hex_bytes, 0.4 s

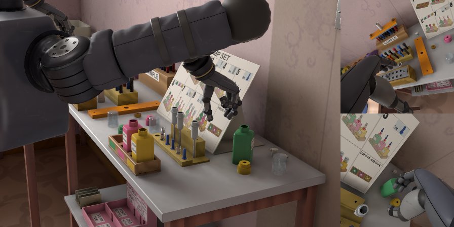R 137 450 1245, 1 100 1, 91 -1 41, 38, tips 15 20 124, 24 73 125, 7 73 125, -10 40 66, -21 39 60. L -361 332 1592, 0 100 0, -73 0 -68, 96, tips 15 12 123, 21 -106 124, 4 -106 125, -13 -107 122, -28 -104 102. Base. Camera 1413, 0 34 94, 100 -1 0

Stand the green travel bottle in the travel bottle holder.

726AFD88C7FD7F45749B5800800800800800800800800800800800800800800800800800800800800800000800800800800800800800800800800800800800800800800800800
